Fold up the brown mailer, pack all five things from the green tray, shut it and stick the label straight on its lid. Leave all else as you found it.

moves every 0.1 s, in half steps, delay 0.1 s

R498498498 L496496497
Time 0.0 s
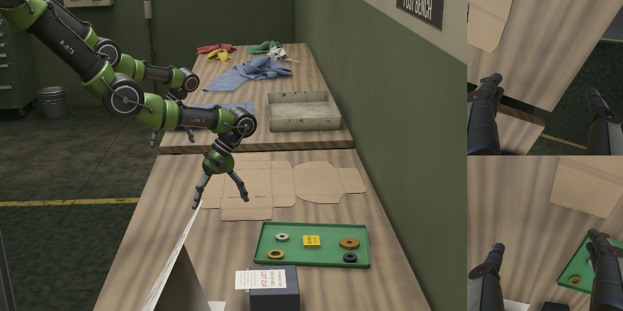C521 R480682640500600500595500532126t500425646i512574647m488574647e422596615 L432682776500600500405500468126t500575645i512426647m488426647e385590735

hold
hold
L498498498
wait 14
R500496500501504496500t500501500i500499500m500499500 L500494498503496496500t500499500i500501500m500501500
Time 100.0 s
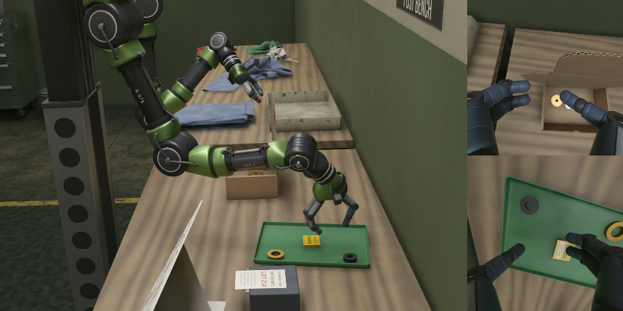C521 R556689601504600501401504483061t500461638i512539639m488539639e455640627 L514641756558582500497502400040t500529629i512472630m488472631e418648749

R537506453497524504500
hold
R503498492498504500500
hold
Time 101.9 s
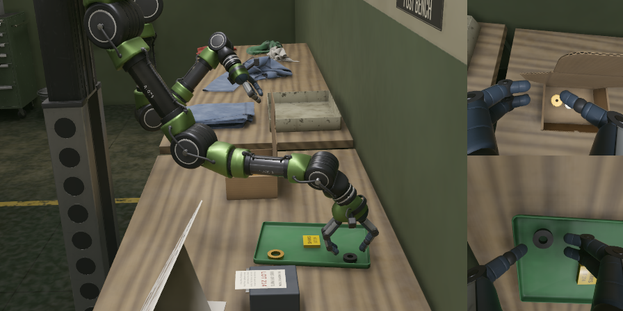C521 R563701592500600500400500501052t500465635i512535637m488535637e465634622 L514641756558582500497502400040t500529629i512472630m488472631e418648749

R498530502t500500499i500500499m500500499
R498512500t500504498i500496498m500496498
Rt500507496i500493497m500493497
Rt500505497i500496498m500496498
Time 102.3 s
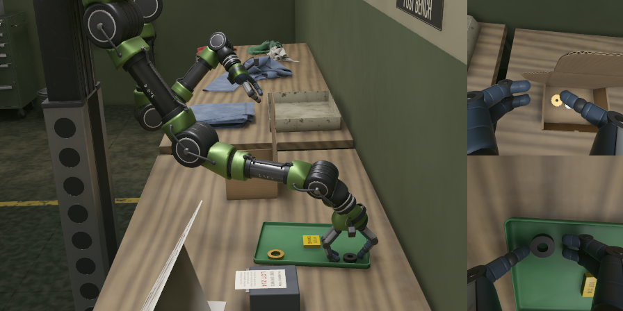C521 R563705592500600500400500501044t500470633i512532635m488532635e466633621 L513641756558581500497502400040t500529629i512472630m488472631e418648749

Rt500502498i500498499
Rt500497499i500502499m500501499
Rt500495500i500503499m500503499
Rt500509496i500490496m500490496
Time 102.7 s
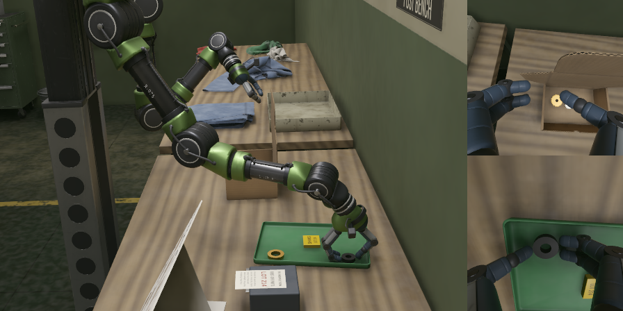C521 R563706592500600500400500501037t500473630i512528632m488528632e466633621 L514641756558582500497502400040t500529629i512472630m488472631e418648749

R496504501t500515493i500486495m500486495
R498506502t500518491i500484494m500484494
R498504502t500513493m500490496
R498504502i500487495
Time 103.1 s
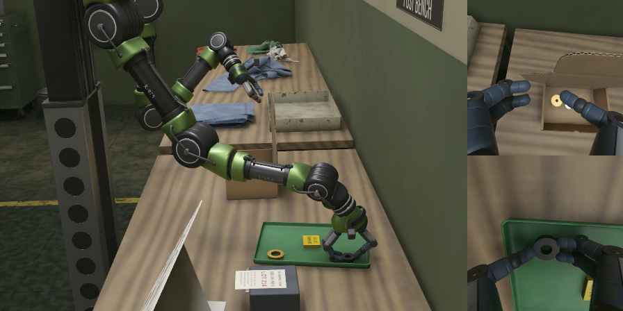C521 R563707592500600500400500501026t500479627i512524630m488522629e466633622 L514641756558582500497502400040t500529629i512472630m488472631e418648749

hold
Rt500512495
hold
hold
hold
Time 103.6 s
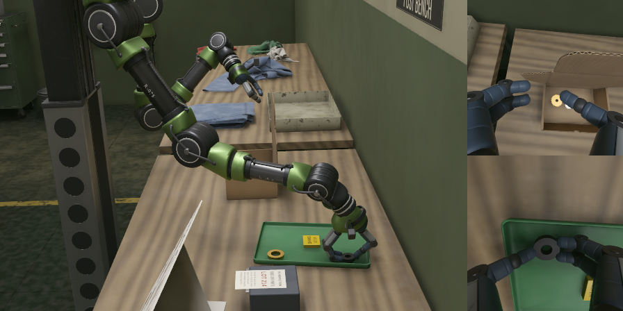C521 R563707592500600500400500501026t500479627i512524630m488522629e466633621 L514641756558582500497502400040t500529629i512472630m488472631e418648749

R498484502
R496460501
R491424509500496500500
R479400523500490500500
